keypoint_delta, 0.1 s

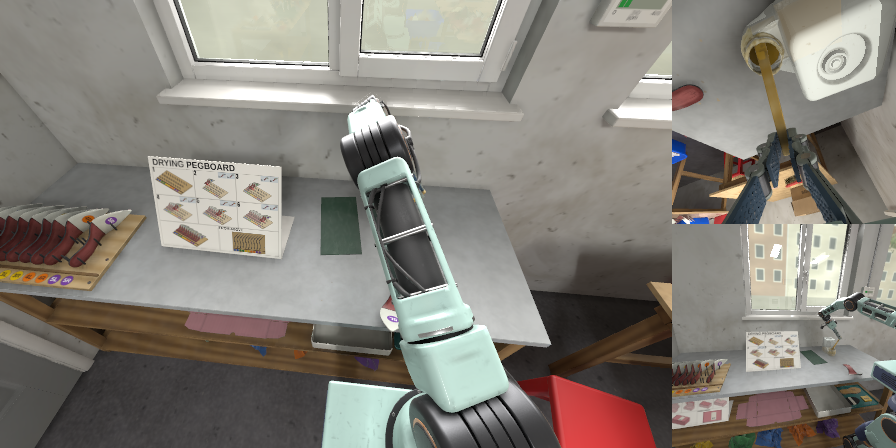R 251 565 628, 59 78 -21, 34 -1 94, 12. Base. Head 6 49. Camera 762, 0 75 66, 100 0 0

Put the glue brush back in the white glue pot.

R516504495489510508486511500 B500500500 E499500
